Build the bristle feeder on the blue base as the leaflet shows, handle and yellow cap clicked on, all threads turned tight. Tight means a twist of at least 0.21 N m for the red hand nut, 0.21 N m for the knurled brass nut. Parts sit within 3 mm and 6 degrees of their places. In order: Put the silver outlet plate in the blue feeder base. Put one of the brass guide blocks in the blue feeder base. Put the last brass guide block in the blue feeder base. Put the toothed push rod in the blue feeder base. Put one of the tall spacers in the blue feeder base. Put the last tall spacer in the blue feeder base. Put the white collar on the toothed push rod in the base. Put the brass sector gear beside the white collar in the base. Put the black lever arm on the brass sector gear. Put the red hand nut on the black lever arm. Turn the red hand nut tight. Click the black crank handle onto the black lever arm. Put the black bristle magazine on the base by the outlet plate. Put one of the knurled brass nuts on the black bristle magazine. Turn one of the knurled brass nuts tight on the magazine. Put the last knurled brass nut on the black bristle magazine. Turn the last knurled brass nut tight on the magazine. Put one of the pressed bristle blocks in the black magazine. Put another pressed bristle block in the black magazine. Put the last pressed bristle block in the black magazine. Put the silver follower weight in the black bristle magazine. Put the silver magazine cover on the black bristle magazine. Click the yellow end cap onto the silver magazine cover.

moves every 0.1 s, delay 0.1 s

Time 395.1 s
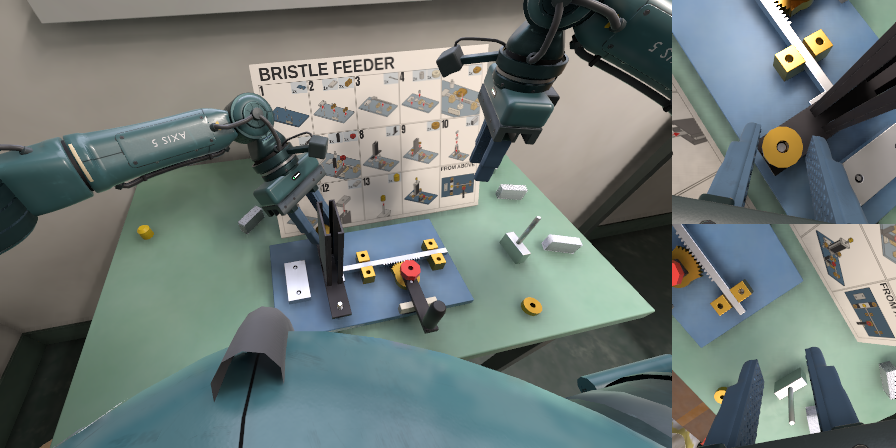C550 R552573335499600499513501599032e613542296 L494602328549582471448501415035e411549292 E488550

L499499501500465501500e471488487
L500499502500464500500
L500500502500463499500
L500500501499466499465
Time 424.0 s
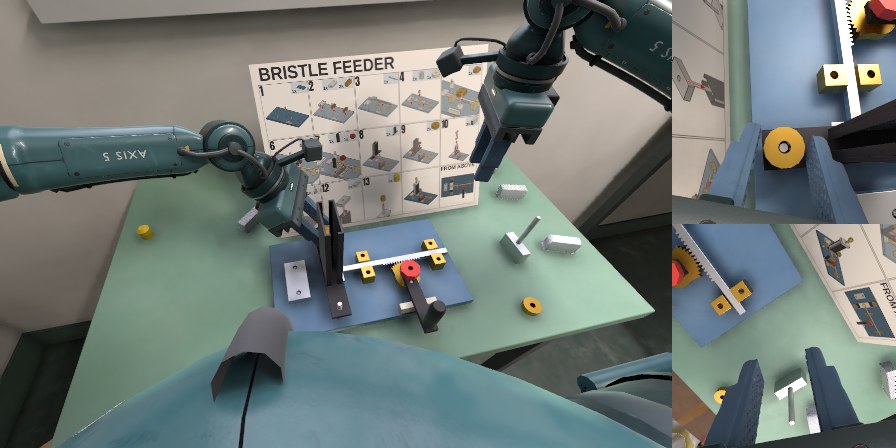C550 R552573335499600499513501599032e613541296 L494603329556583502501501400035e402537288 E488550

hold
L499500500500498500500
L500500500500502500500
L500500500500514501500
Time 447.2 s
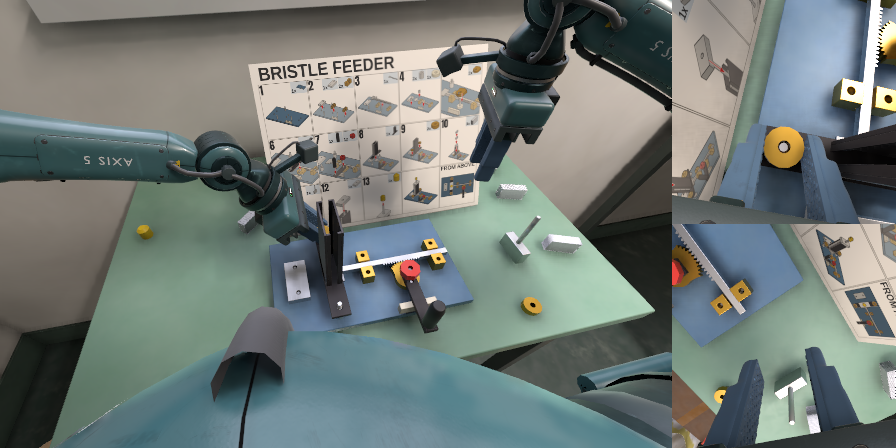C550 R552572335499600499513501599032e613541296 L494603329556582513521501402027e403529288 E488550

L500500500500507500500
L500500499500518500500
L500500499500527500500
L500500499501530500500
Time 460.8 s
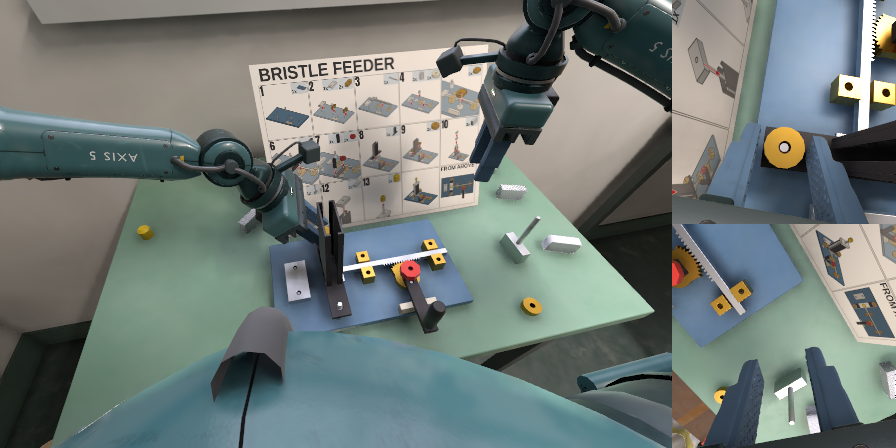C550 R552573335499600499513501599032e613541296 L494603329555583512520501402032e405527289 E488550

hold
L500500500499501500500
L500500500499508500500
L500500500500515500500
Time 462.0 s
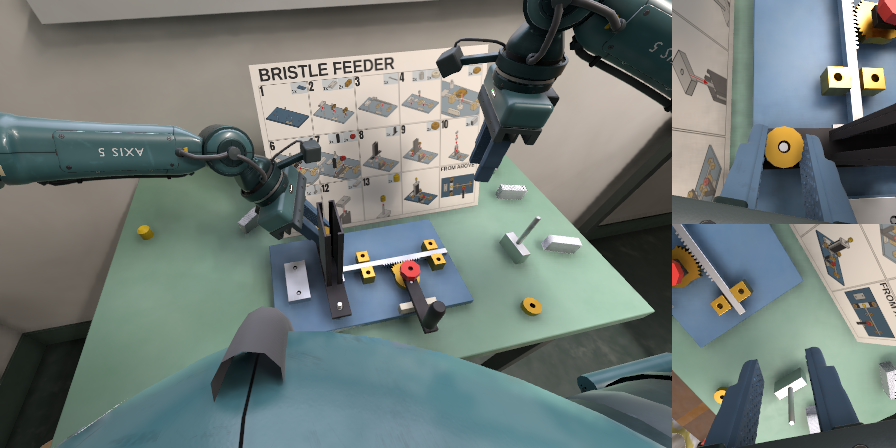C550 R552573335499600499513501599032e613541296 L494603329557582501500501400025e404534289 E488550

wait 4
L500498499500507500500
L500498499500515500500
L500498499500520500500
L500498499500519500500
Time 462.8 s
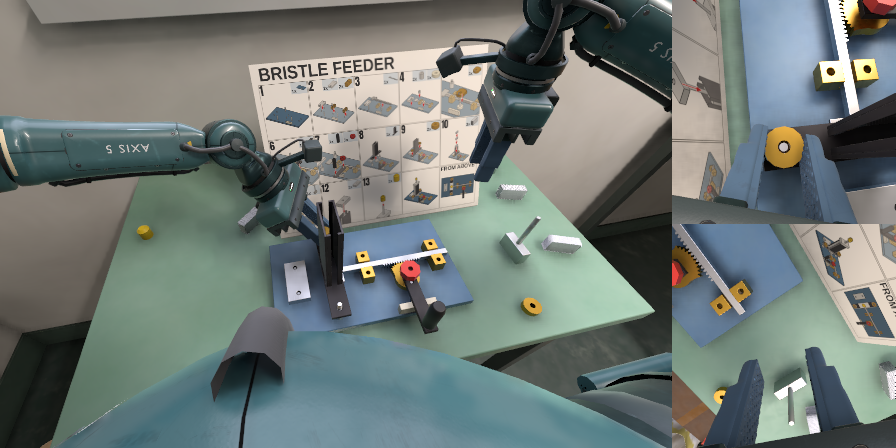C550 R552573335499600499513501599032e613541296 L494603328556582493486501401025e404536289 E488550

L500498499500512500500
hold
hold
L500498499501508500500
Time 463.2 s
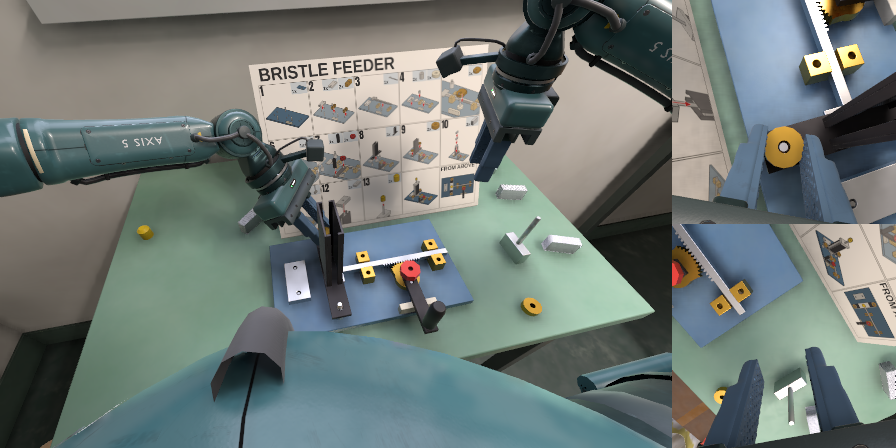C550 R552573335499600499513501599032e613541296 L494603328555582485473500404025e407539291 E488550

L500498499501516500500
L500498499501520500500
L500499499501518499500
L500498499500512499500
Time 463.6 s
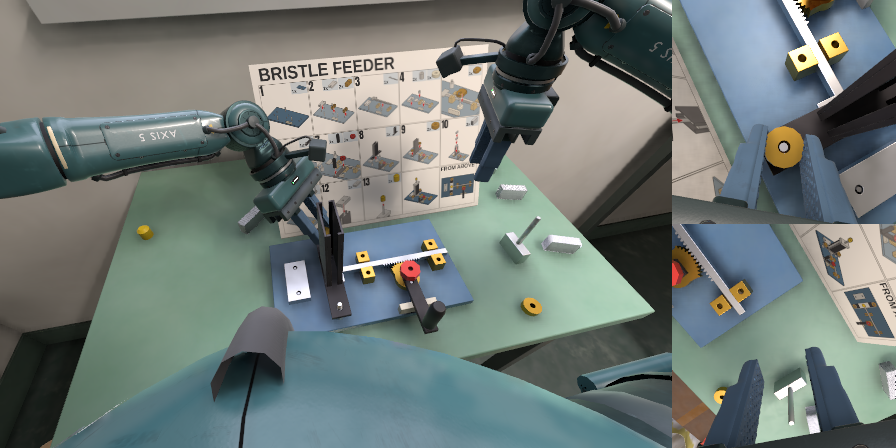C550 R552573335499600499513501599032e613541296 L494603328550582474454500411025e411541293 E488550

hold
hold
hold
L500499499500502500510
hold
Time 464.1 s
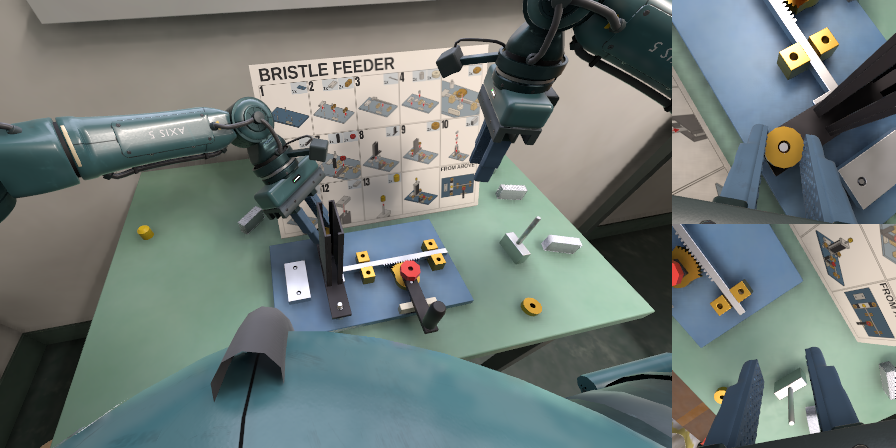C550 R552573335499600499513501599032e613541296 L494603328549582471448500414025e413542294 E488550

hold
hold
L500501500500492500500e494494498
L500500501500478500500
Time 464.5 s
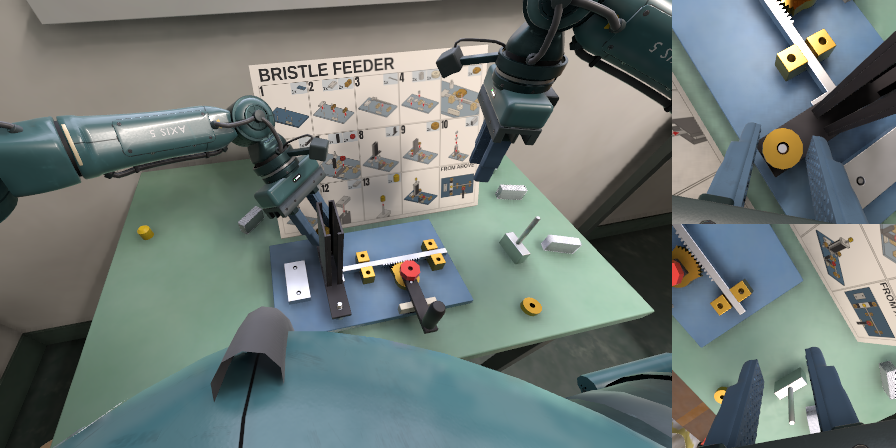C550 R552573335499600499513501599032e613541296 L494603328548582470447501415035e414542294 E488550

L499499502500468500500
L499501501500464500500
L500500502500463500500
L500500501500463500500e495464494
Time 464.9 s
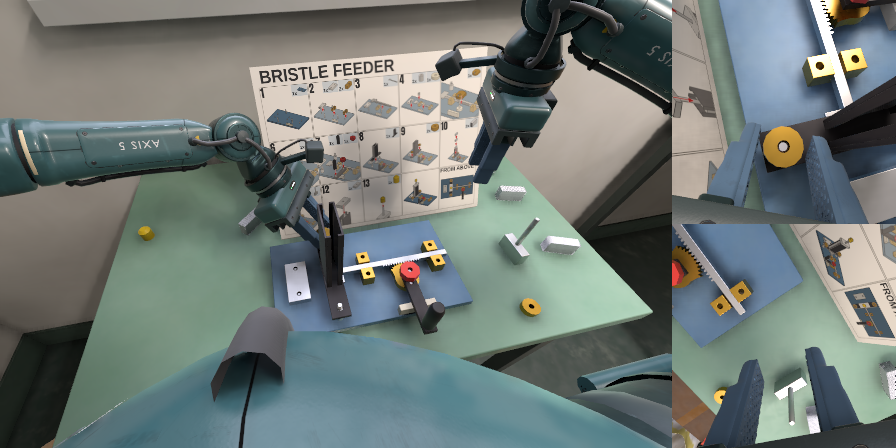C550 R552574335499600499513501599032e614541296 L494604329556583492484501401035e405537290 E488550

L500499501499472500465
L500499500499486499500
hold
hold
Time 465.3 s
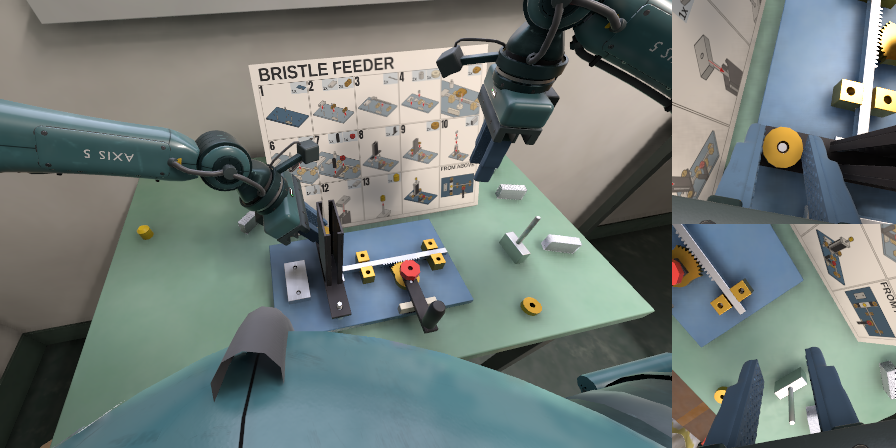C550 R552573335499600499513501599032e613541296 L494603329555582513522501402026e404525288 E488550

L500501500500500501500
hold
L500501500500504501500
L500501499500511500500
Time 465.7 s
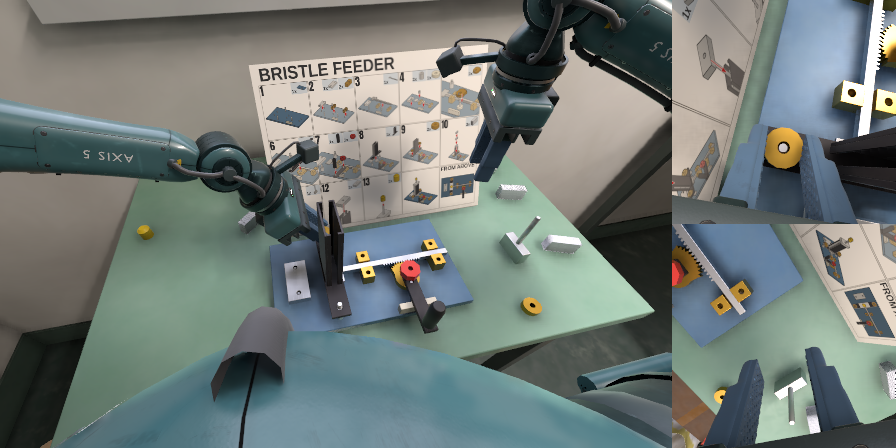C550 R552573335499600499513501599032e613541296 L494603329555582514523501403025e405525289 E488550

L500501499500518500500
L500501499500521500500
L500501499501518500500
L500501499501511500500
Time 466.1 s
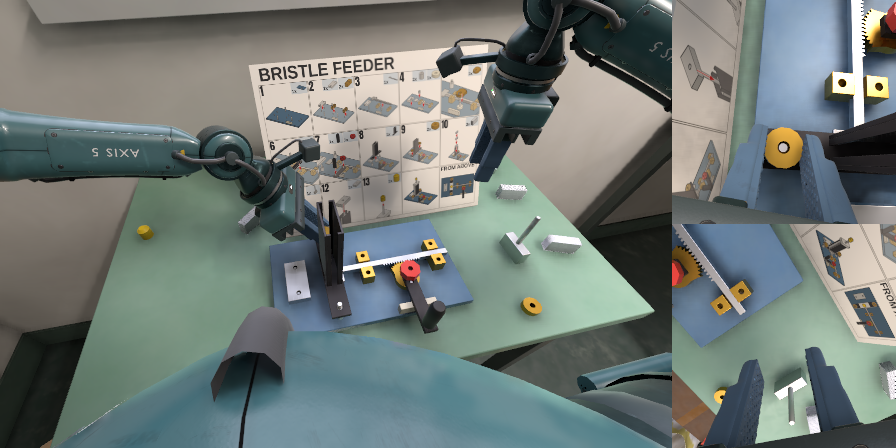C550 R552573335499600499513501599032e613541296 L494603329557582503504500400025e403532289 E488550

hold
hold
L500500499500510500500
L500500499500517500500
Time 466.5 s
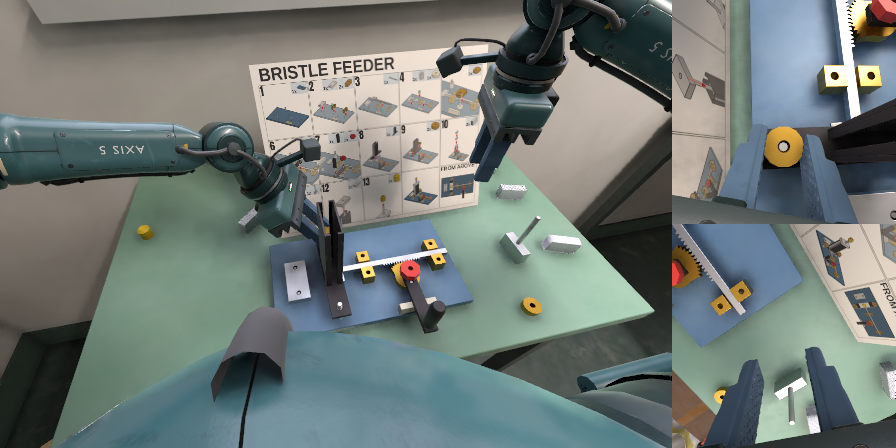C550 R552573335499600499513501599032e613541296 L494603329557582499497501400026e404534289 E488550

L501500499501521500500
L501500499501520500500
L501500499501513500500
hold
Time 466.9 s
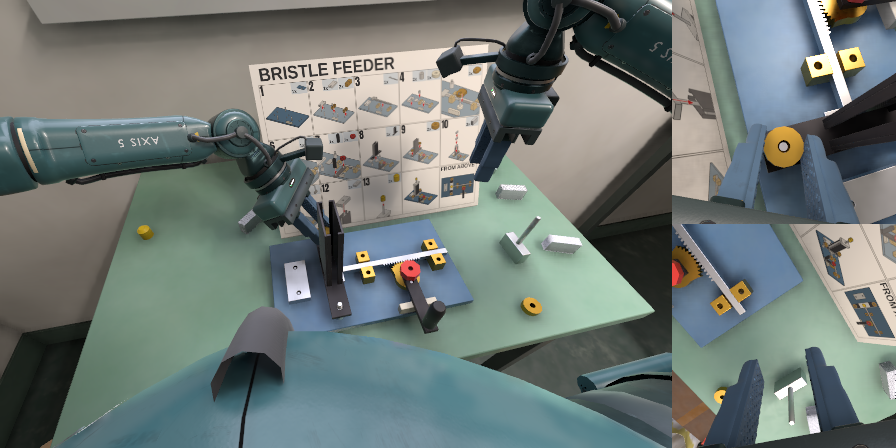C550 R552573335499600499513501599032e613541296 L494603328555582484472501404027e407539291 E488550

hold
L500500499500501500510
L500500499500501500509
hold
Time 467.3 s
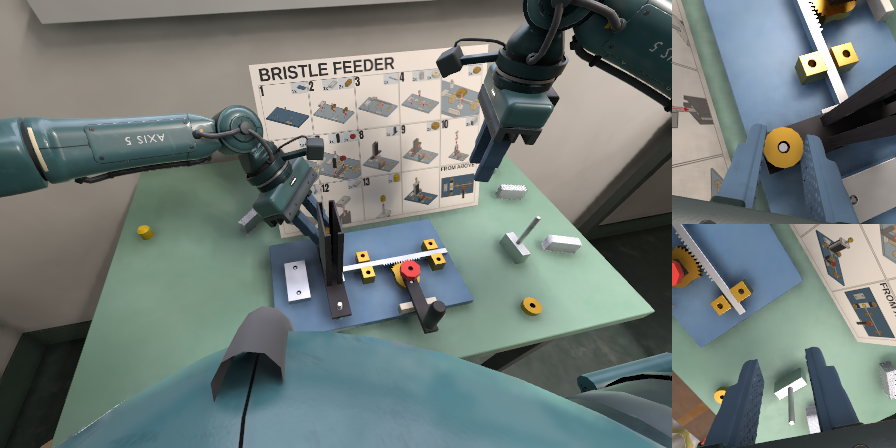C550 R552573335499600499513501599032e613541296 L494603328554582482468501405028e408540291 E488550

hold
L500498501
L500489501
L498477500
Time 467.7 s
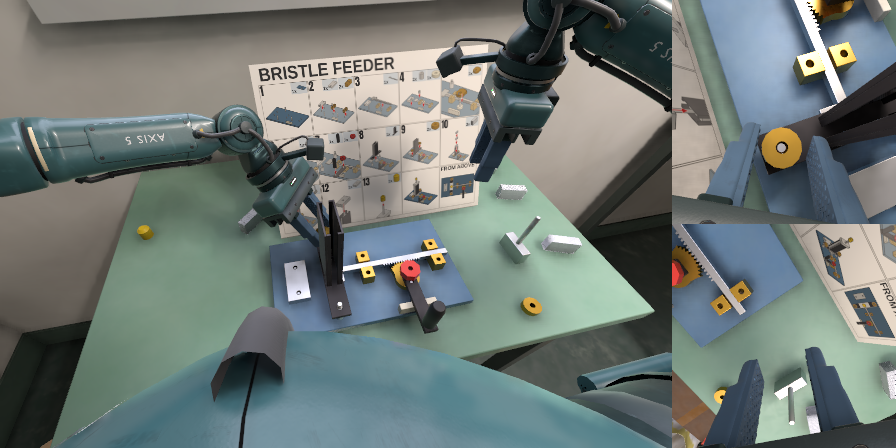C550 R552573335499600499513501599032e613541296 L494602328554582482467501406036e408540291 E488550

L490466498501500502500e492474495
L480464494501500504500e485470490
L466470491502500507500
L454479488503500509500
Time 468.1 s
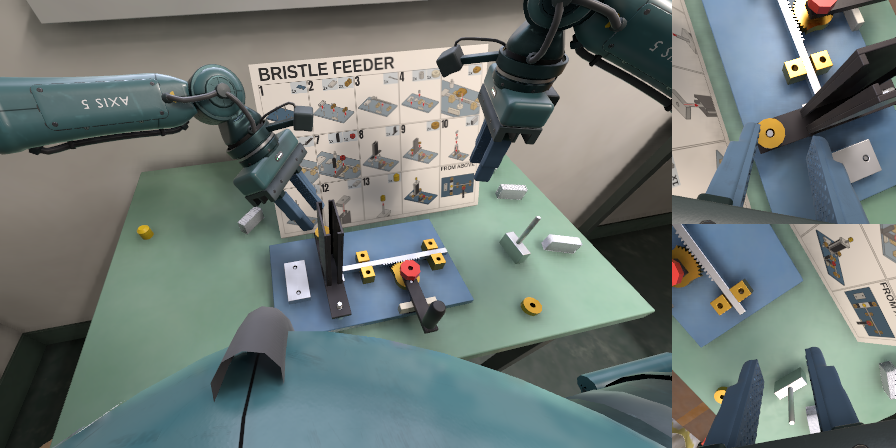C550 R552573335499600499513501599032e613541296 L486588326550585484467501405036e402529288 E488550

L447486486503500510500
L445488485503500510500
L444488484503500511500e471483469
L443488484503500511500e473483467
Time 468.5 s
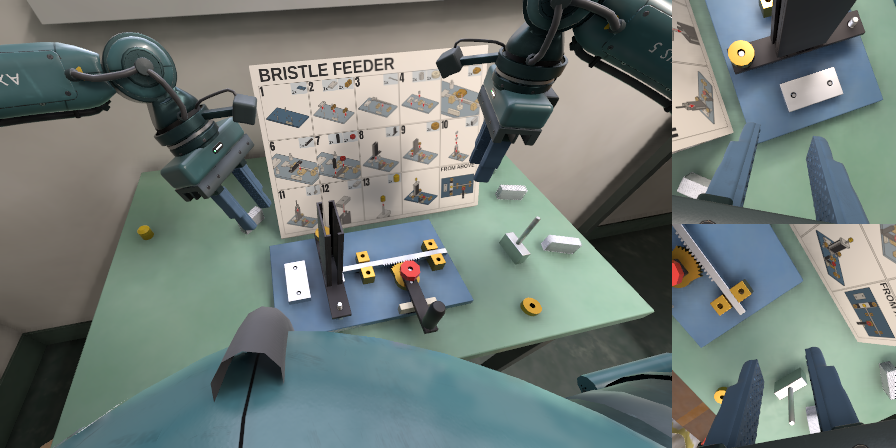C550 R552573335499600499513501599032e613541296 L467582321539591488468501405036e392523279 E488550

L443488485503500511500e475486466
L443488485503500512500
L443488485503500512500
L443488485503500511500
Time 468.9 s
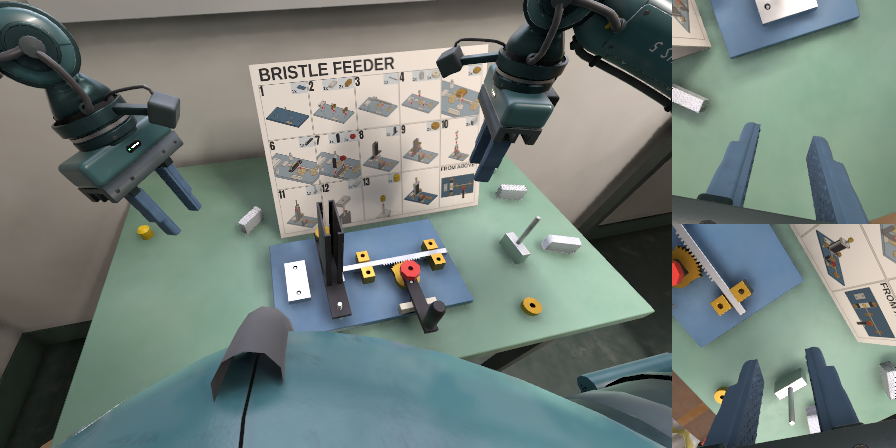C550 R552573335499600499513501599032e613541296 L443577314524597493468501405036e381517265 E488550

L442488485503500511500
L443487485503500511500e484499464
L445487485503500511500e487499465
L449490487503500511500
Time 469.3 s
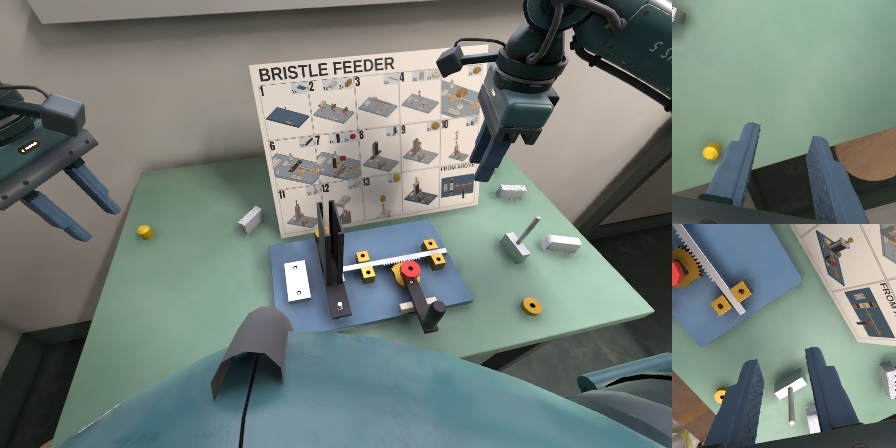C550 R552573335499600499513501599032e613541296 L417571307508600498468501405036e371517245 E488550

L461500490502500508500
L476508494500500505500
L489508498
hold
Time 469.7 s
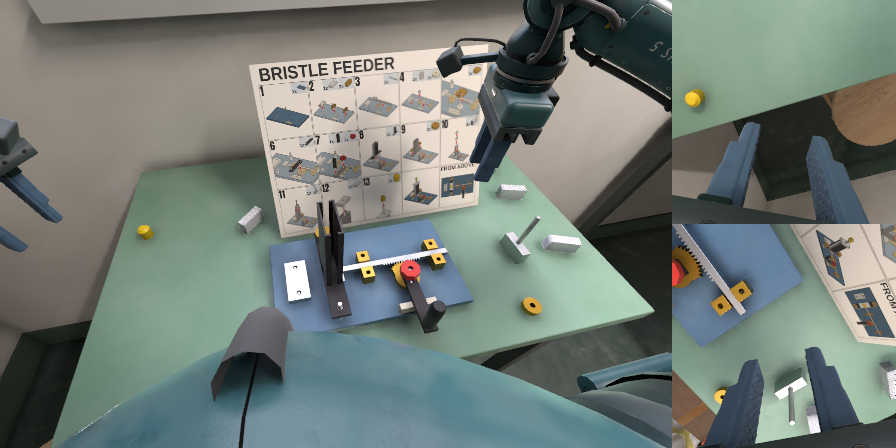C550 R552573335499600499513501599032e613541296 L406572304500600500468500405036e369519239 E488550

hold
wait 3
L500501500
hold
L500501500
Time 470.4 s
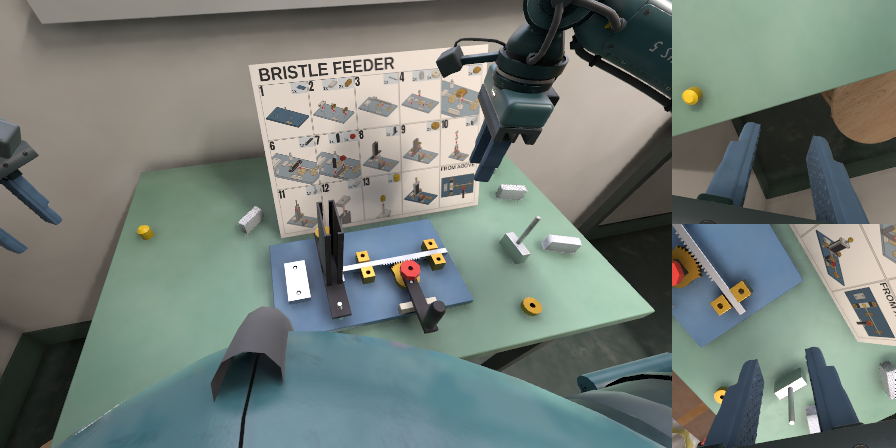C550 R552573335499600499513501599032e613541296 L406572304500600499468499405036e369520239 E488550

hold
hold
B499500500
B492500500
B479500500
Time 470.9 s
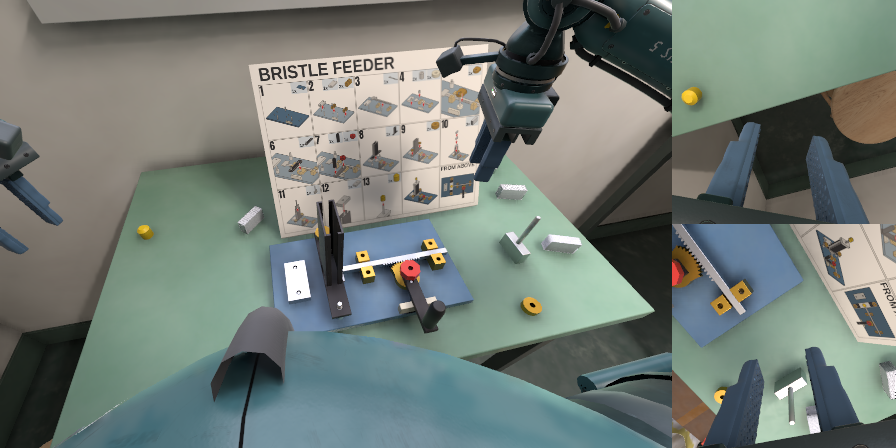C550 R552573335499600499513501599032e613541296 L406573304500600499468499405036e369520239 E488550

L500499499501500500500 B464500500
B451500500
B442500500
B438500500
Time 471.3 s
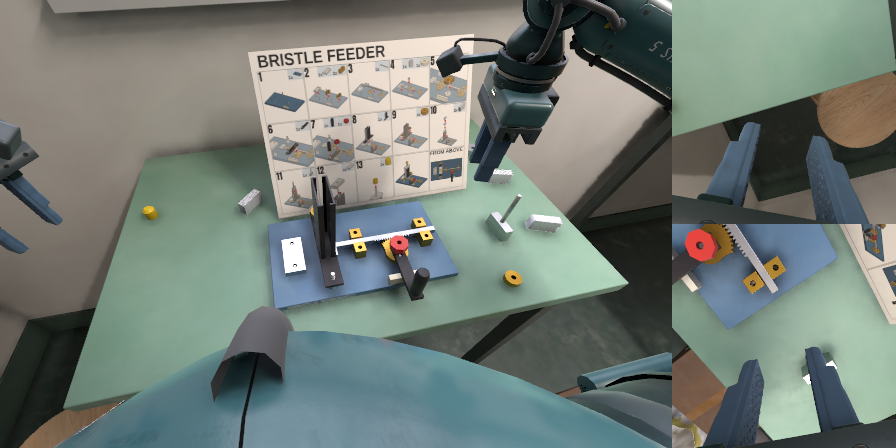C550 R552573335499600499513501599032e613541299 L406573304500600500468500405036e368520242 E488550

B438500500
B443500501
B452500501
B464500500
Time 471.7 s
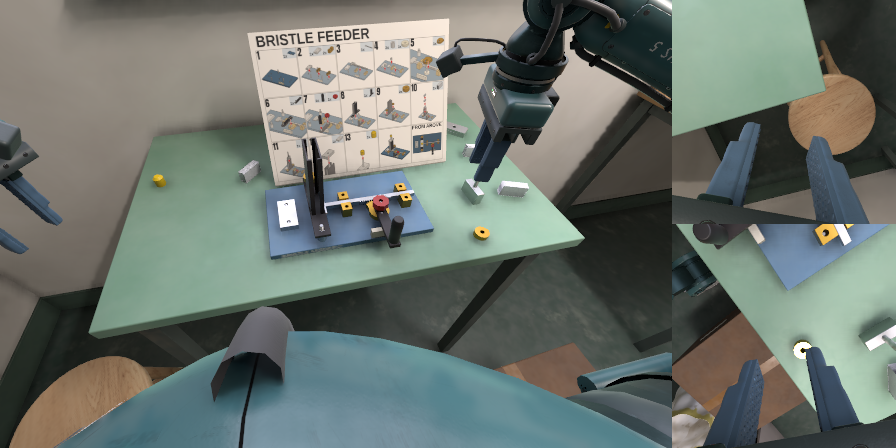C550 R552572335499600499513501599032e613541299 L406572304500600500468500405036e368520242 E488550

L500501501 B478500500
hold
hold
hold
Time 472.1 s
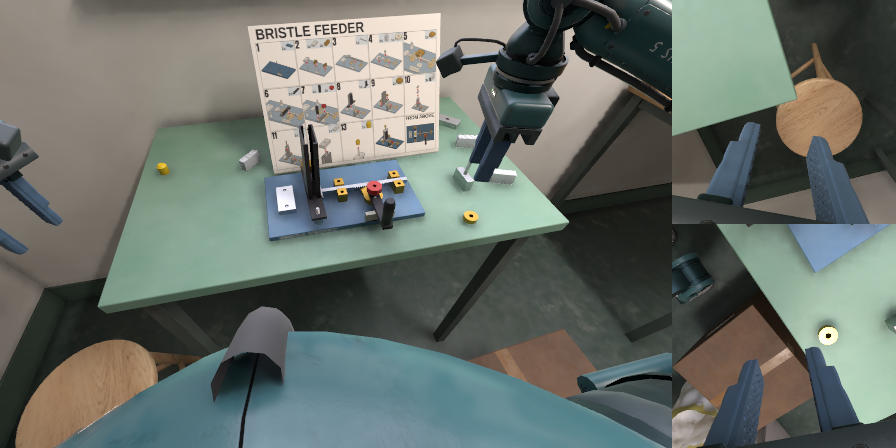C550 R552573335499600499513501599032e613541296 L406572304500600500468500405036e369520239 E488550

hold
hold
hold
hold
R503508503500496504515
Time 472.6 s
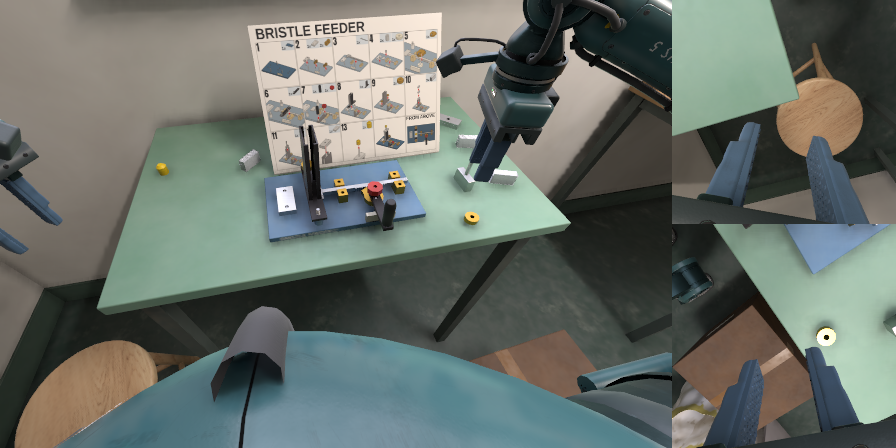C550 R552573335499600499513501599032e613541296 L406572304500600500468500405036e369520239 E488550

R506516506501491508500
R509522508501488511500
R510523508500486512500
R510525508500485513500
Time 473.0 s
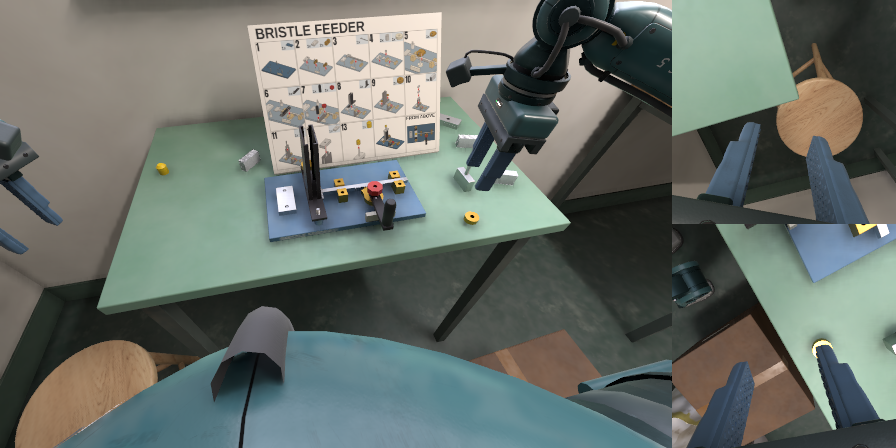C550 R554578337489599499503501600047e617543291 L406572304500600500468500405036e369520239 E488550

R510525508499485514500
R511525508498486513500
R511524507498486513500
R510524507497486513500
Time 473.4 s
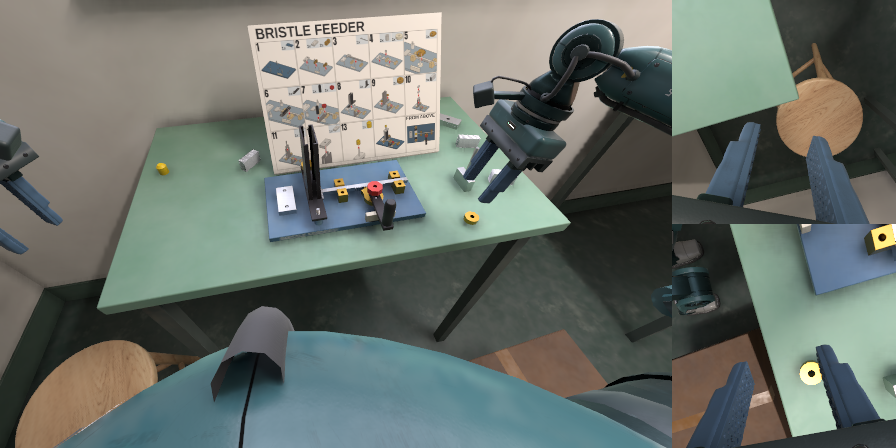C550 R558588341471596494482501598047e621545285 L406572304500600500468500405036e369520239 E488550

R510524507496486513500
R510524506496485512500
R511524506496486512500
R510523505496488510500
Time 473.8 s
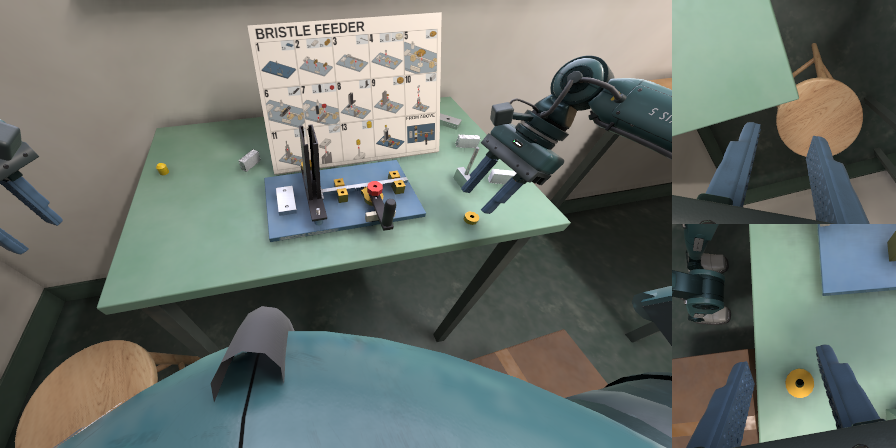C550 R563600344455587480460500592047e619550286 L406572304500600500468500405036e369520239 E488550

R507521504496490508500
R504513502
R502505500499498501500
hold
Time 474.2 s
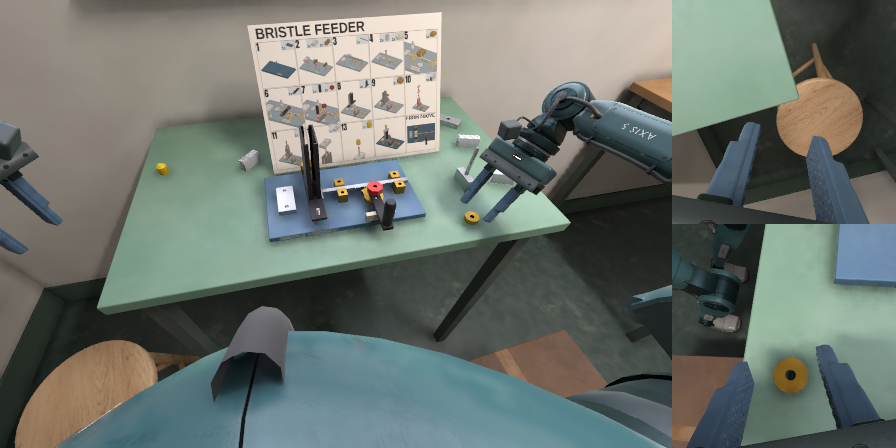C550 R566606345449581471450500587047e617553289 L406572304500600500468500405036e369520239 E488550

R500500500500500500500
R499502501
R499509501
R500516501
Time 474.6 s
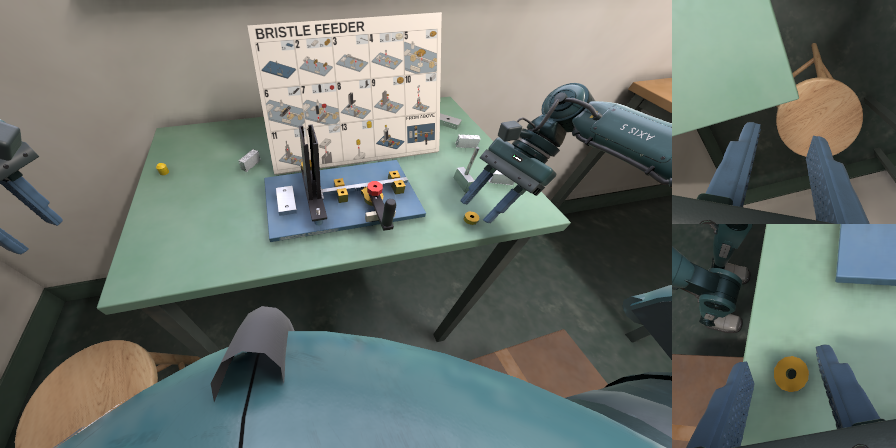C550 R566607345449581471450499586047e617553290 L406572304500600500468500405036e369520239 E488550

R500516501
R500510501
R500505500
hold
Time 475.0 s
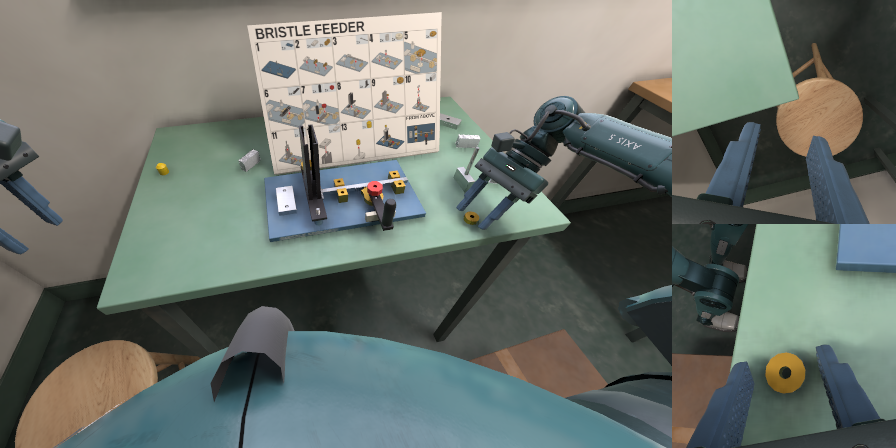C550 R566612346449581471450500587047e616555290 L406572304500600500468500405036e369520239 E488550

R500500500
R500499500500500500460
R500499500500500500460
R500500500500500500460
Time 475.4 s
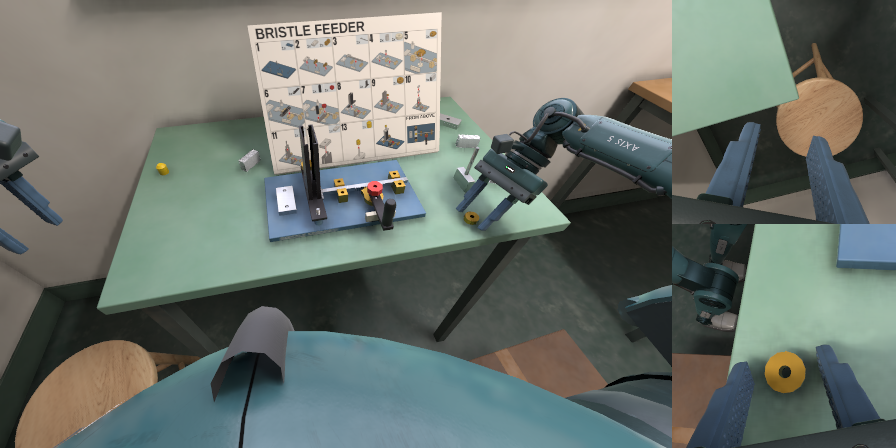C550 R566613346450581471450500587045e616555290 L406572304500600500468500405036e369520239 E488550

R500500500500500500464
hold
hold
R500499500
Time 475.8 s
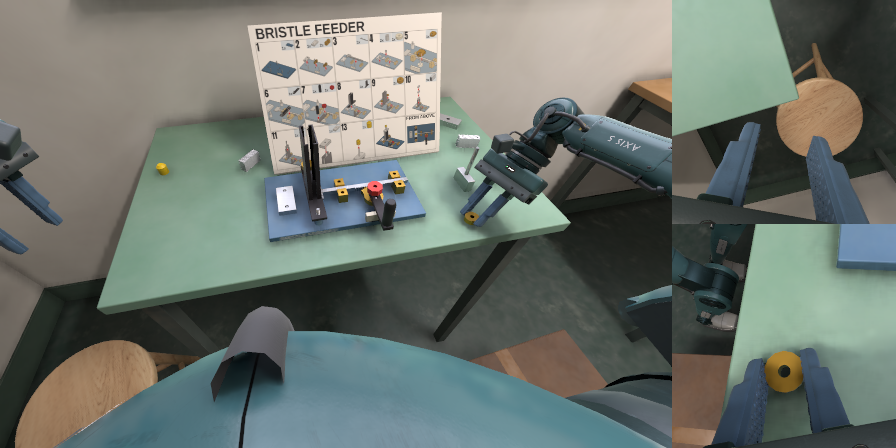C550 R566613346449581471450500587025e616555290 L406572304500600500468500405036e369520239 E488550

R500489500
R498477500
R493465500500502500500
R487460500500503500500
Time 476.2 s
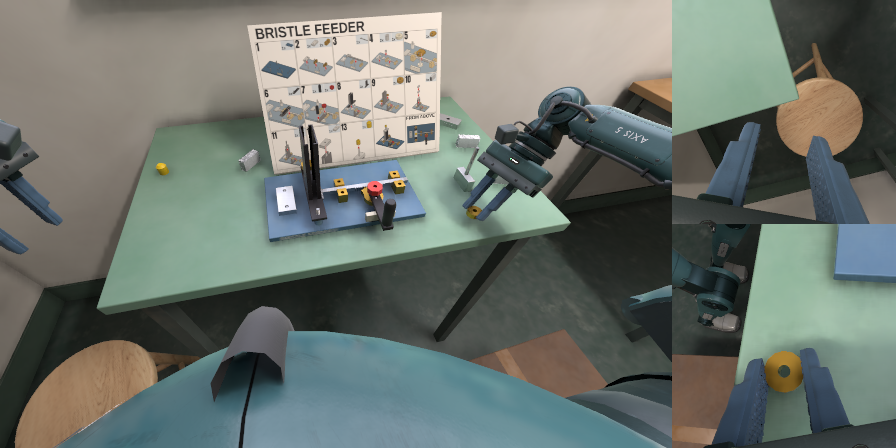C550 R565607346450581471450500587025e616554290 L406572304500600500468500405036e369520239 E488550

R477462500500505500500
R466469498500508500500
R454477498500511500500e497494506
R447484498500512500500
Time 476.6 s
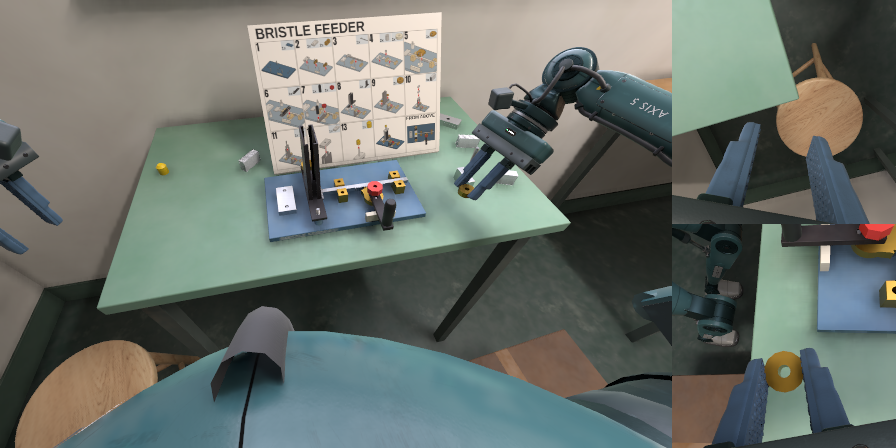C550 R554592345448582476458500591025e617551290 L406572304500600500468500405036e369520239 E488550

R444489498500513501500
R443491497500513501500
R443491497500513501500
R443491498500513500500
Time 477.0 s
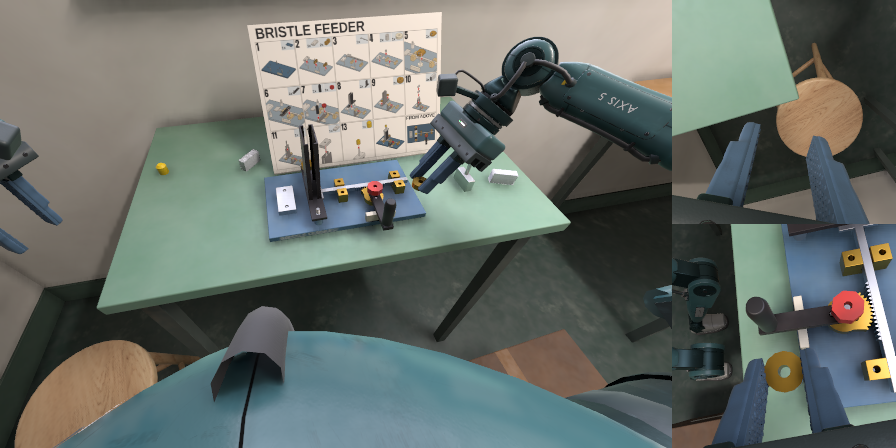C550 R531587344444581485475501597025e613551295 L406572304500600500468500405036e369520239 E488550

R443491498500514500500
R445492498500514501500
R451497498501512501500
R459505498501510501500
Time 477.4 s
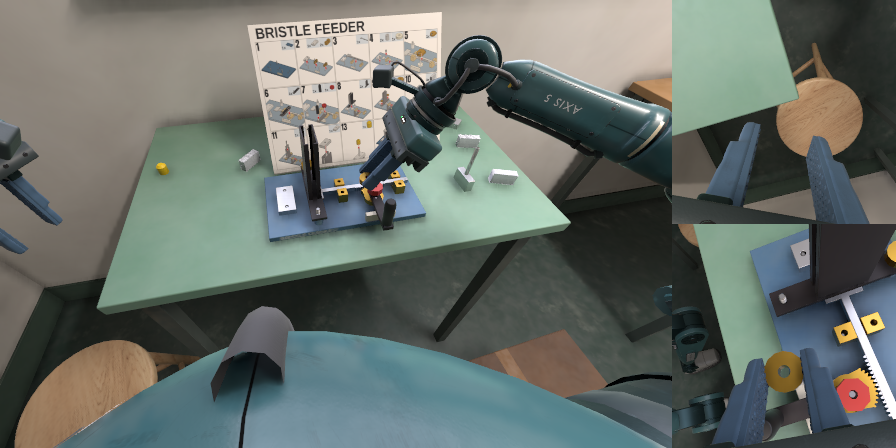C550 R508584343442581496494501600025e604552304 L406572304500600500468500405036e369520239 E488550

R468516499500508500500e484504511
R477526499500506500500
R487530500
R494529499
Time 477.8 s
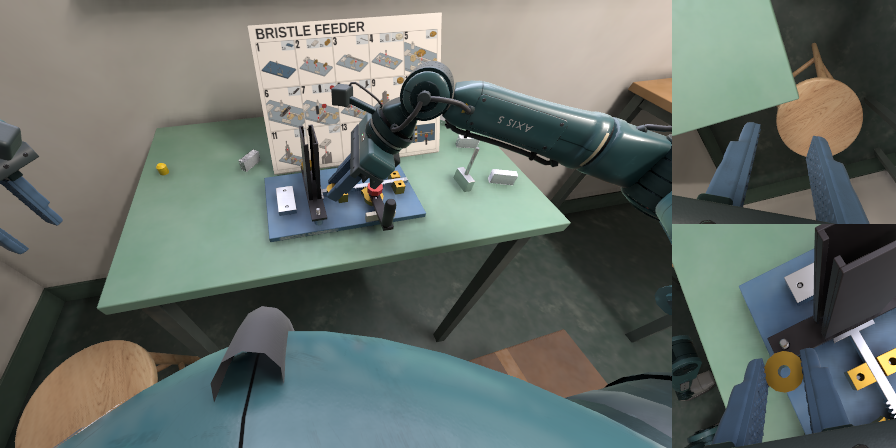C550 R495592342442582502504501600025e596554309 L406572304500600500468500405036e369520239 E488550

R498518500
hold
R500500500500501500500
hold
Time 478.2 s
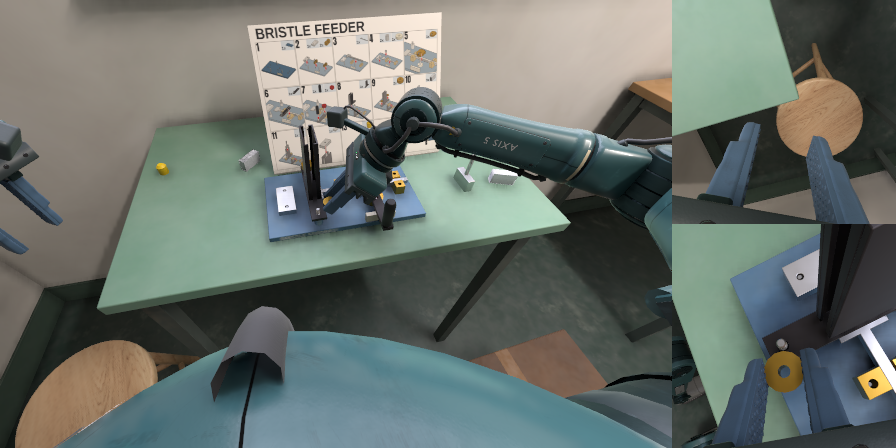C550 R494598342442581502504501600025e595558309 L406573304500600500468500405036e369520239 E488550

hold
hold
hold
R500499501
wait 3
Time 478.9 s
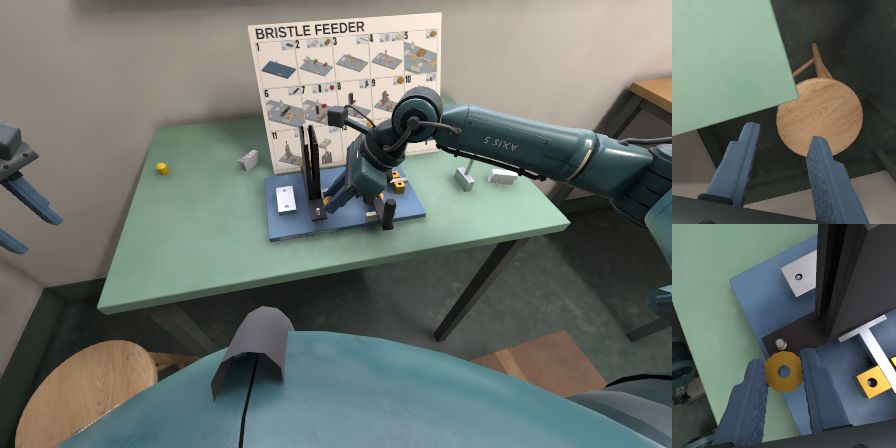C550 R495598342442582502505501600025e595558309 L406573304500600500468500405036e369520239 E488550

R494500500
R489500501
R487500501
R488500500
R491501500
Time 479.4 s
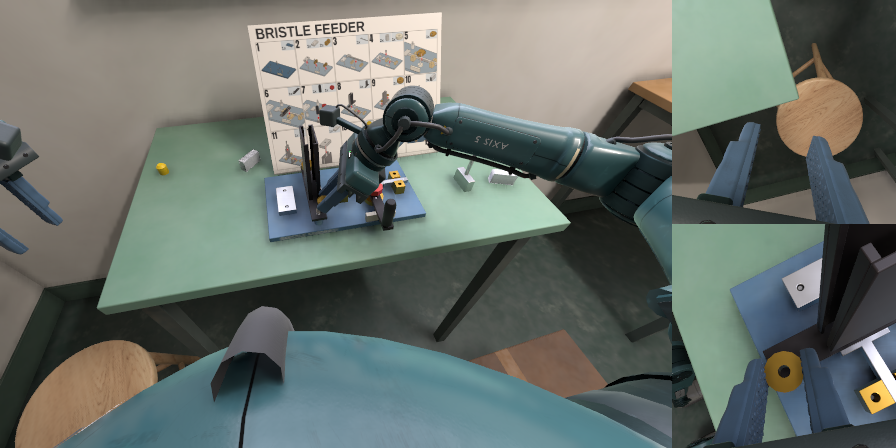C550 R491598342442582502505501600025e592558310 L406573304500600500468500405036e369520239 E488550

R494502500
R498503500
R499503500
R500505500
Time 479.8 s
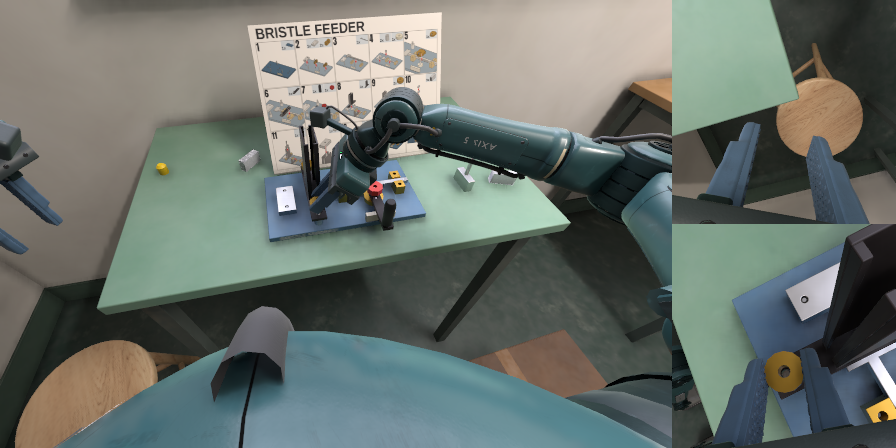C550 R488598342442582502505501600025e590559312 L406573304500600500468500405036e369520239 E488550

R500507500
R500507500
R500508500
hold
